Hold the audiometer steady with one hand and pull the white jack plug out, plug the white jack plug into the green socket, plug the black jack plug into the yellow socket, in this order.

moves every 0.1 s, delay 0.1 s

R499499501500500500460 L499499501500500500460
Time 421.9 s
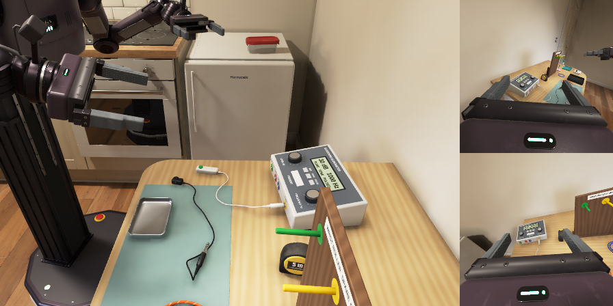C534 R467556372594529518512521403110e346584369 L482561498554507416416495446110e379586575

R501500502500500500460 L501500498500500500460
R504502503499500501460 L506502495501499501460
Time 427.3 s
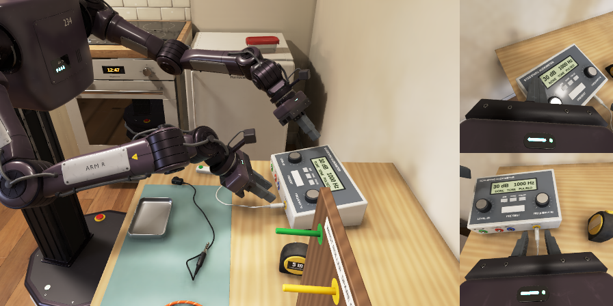C534 R526628398574567509511500401034e401602375 L560616440563564456443500418000e453584515

R506513501 L501515499501500500500
R508517502 L502517499
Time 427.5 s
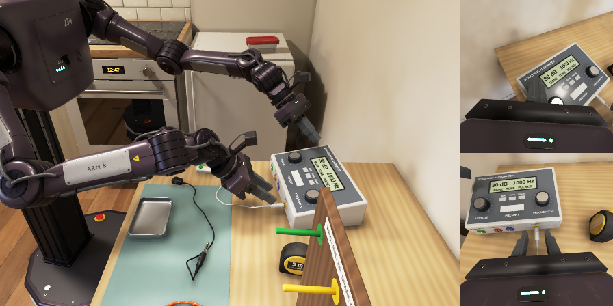C534 R527632398574567508511500401034e402602376 L561620440563565457443500418000e453583514

R507517502 L501515500
R505513502 L499510501
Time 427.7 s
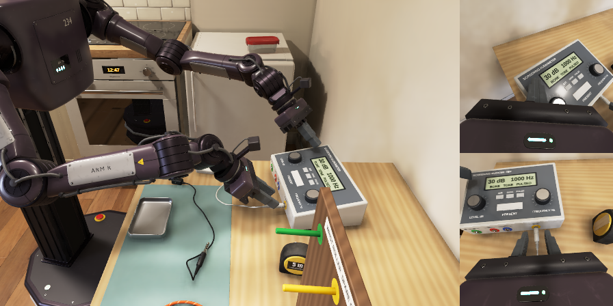C534 R529635398574567508511500401034e403602377 L562623439563565457443500418000e453583512

R504509502 L498507502
R503506501 L498506502
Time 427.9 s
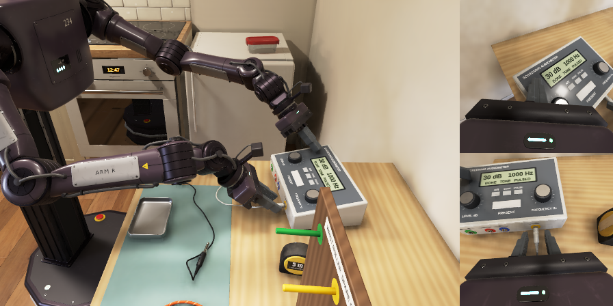C534 R530638398574567508511500401034e403602377 L562625439563565457443500418000e453583512

R501504500 L498506502
R500502500
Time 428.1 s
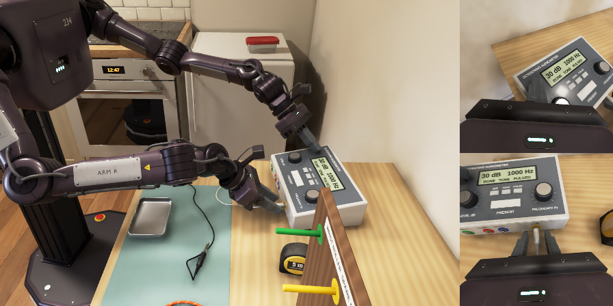C534 R531639398574567508511500401034e404602378 L562625439564564456443501418000e453583512

hold
hold
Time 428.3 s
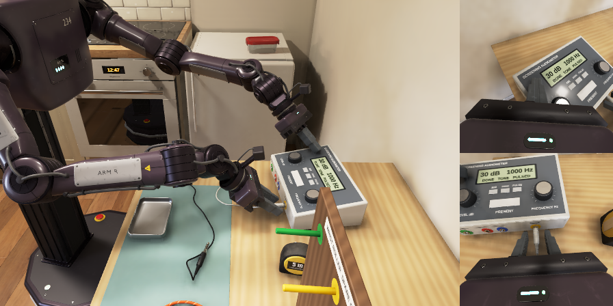C534 R531639398574567508511500401034e404602378 L562625439564564456443501418000e453583512

hold
hold
R500499501500500500466
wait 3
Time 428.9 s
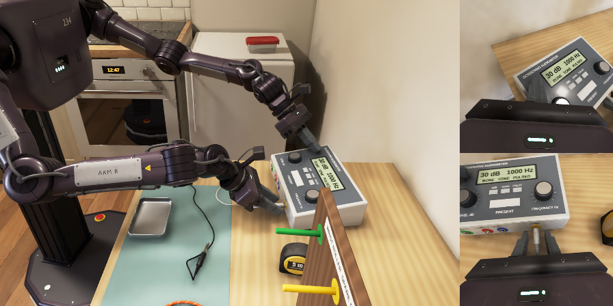C534 R531639398574567508511500401027e404602378 L562625439564564456443501418000e453583512

hold
hold
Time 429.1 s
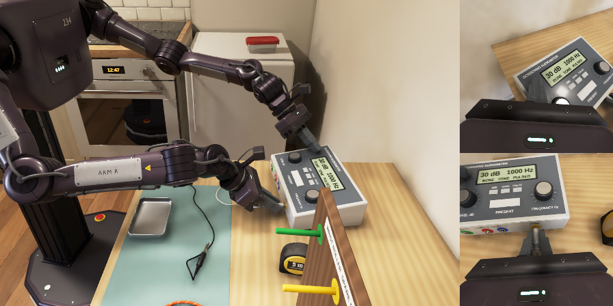C534 R531639398574567508511500401011e404602378 L562625439564564456443501418000e453583512

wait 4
R500500500
hold
hold
R497500500
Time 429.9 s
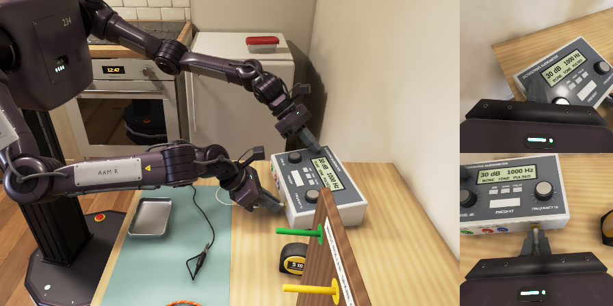C534 R531639398574567508511500401011e404602378 L562625439564564456443501418000e453583512

R494500500
R492500499 L498506502500499501500
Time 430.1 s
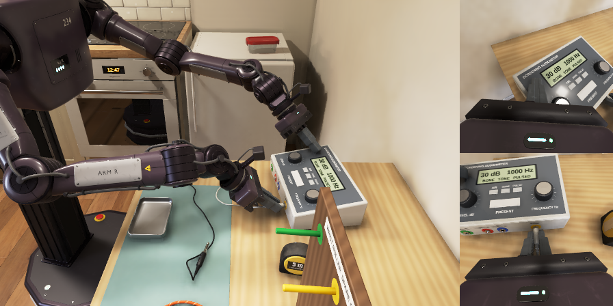C534 R531639398574567508511500401011e403602377 L562625439564564456443501418000e453583512

R490500499
R488500499
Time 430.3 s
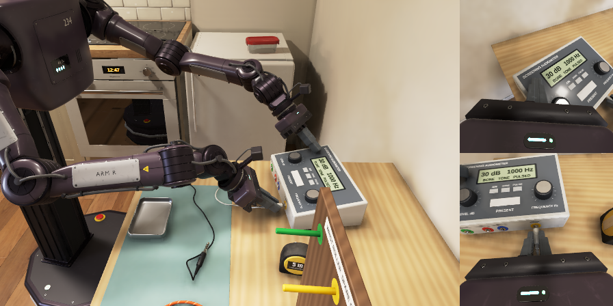C534 R529639398574566508511500401011e402603377 L562625439564564457444500417000e453584512

R487500499
R484500499
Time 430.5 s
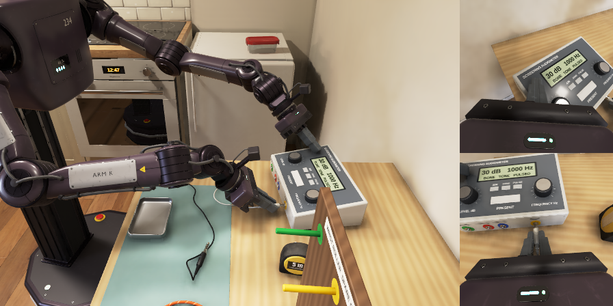C534 R527639398574567508511500401011e400603376 L562625439564563457444500417000e453584512

R483500498
R485500499e490505497
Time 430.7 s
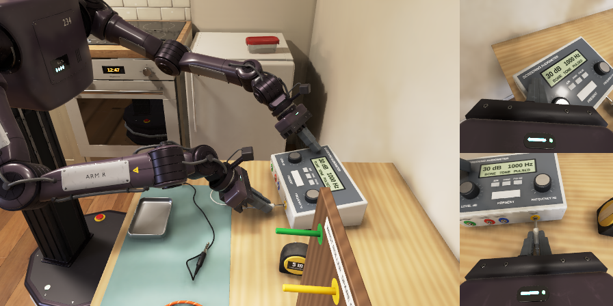C534 R523639397574567508511500401011e397604374 L562625439564563457444500417000e453584512

R489500499
L498506501
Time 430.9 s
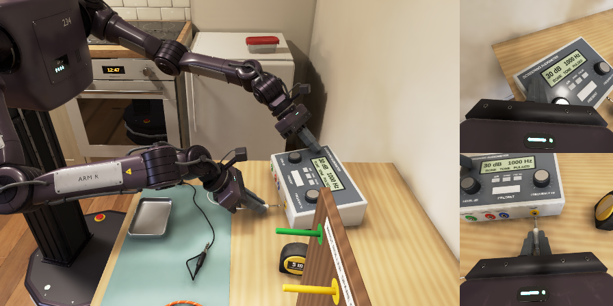C534 R520639397574567508511500401011e395605373 L562625439564563457444500417000e453584512

hold
R500500501
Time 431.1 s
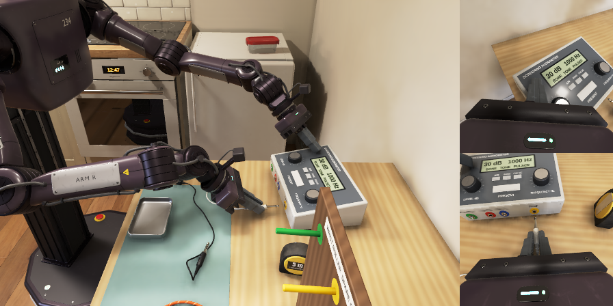C534 R520639397574567508511500401011e394605373 L562625439564563457444500417000e453583512

hold
R499499502
R499498505
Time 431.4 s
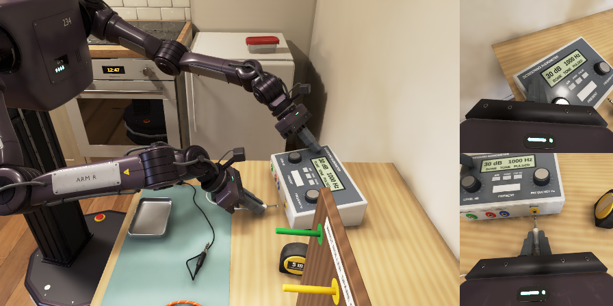C534 R520639397574567508511500401011e394605373 L562625439564563457444500417000e453583512

R498496509
R496493516
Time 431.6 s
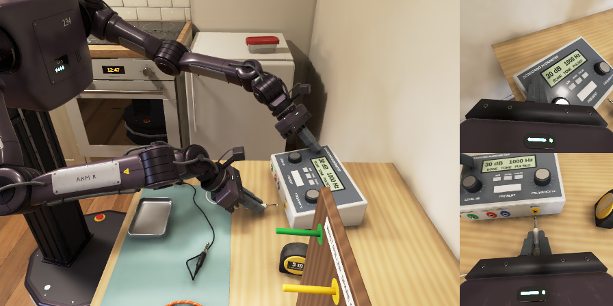C534 R520639398574567508511500401011e395606373 L562625439564563457444500417000e453583512

R495491524 L498506502
R495492533
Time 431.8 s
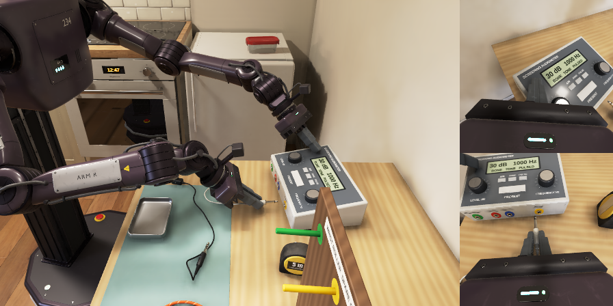C534 R519637402574567508511500401011e395606374 L562625439564563457444500417000e453583512

R494494539
R493498543e505508515
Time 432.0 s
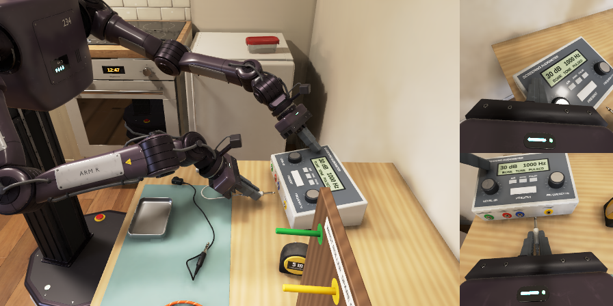C534 R518635410574567508511500401011e396607376 L562625439564563457444500417000e453583512

R493501544e505509517
R495503541
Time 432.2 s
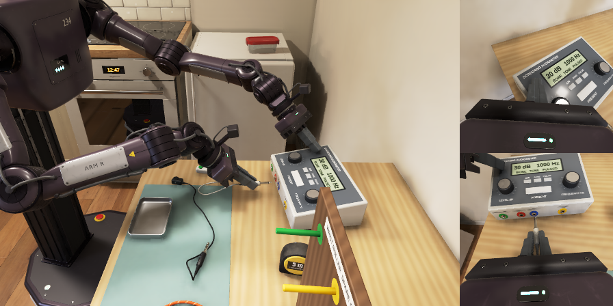C534 R516636422574567508511500401011e396609380 L562625439564563457444500417000e453584512

R497504536
R499505528
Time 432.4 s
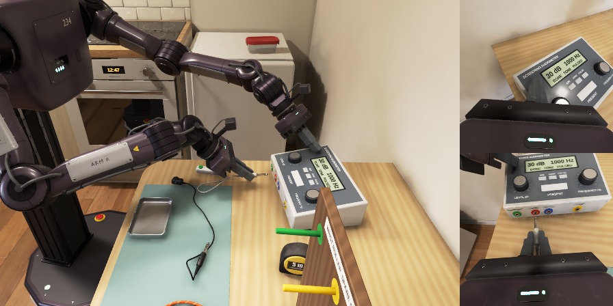C534 R515636428574567508511500401011e398610383 L562625439564563457444500417000e453584512

R502506520 L498506501
R503505511
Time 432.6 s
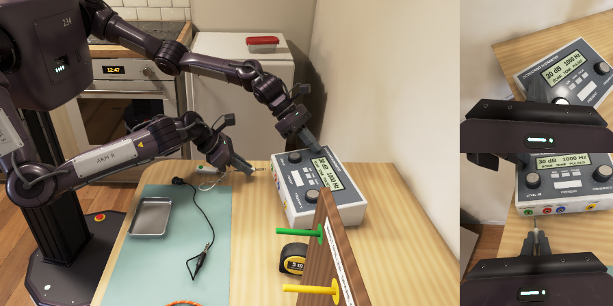C534 R516638434574567508511499401011e399610384 L562625439564563457444500417000e453584512

R503504506
R502503503
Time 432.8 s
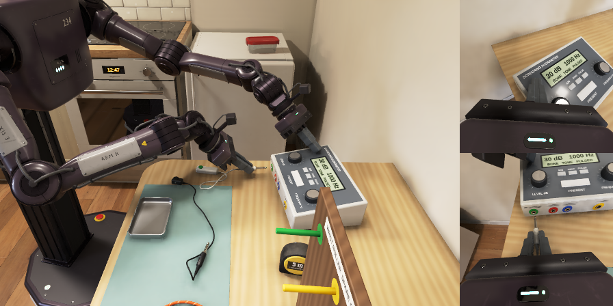C534 R516639436574567508511499401011e400610385 L562625439564563457444500417000e453583512

hold
R501500500
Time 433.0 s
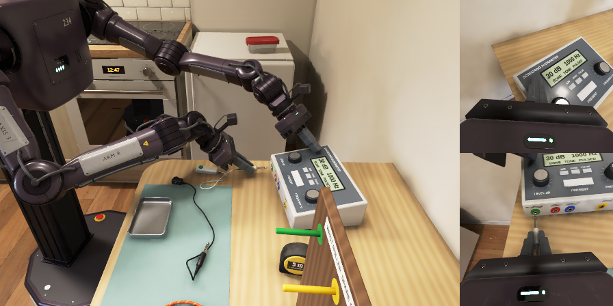C534 R517639436574567508511500401011e400610385 L562625439564563457444500417000e453583512

hold
R500500500
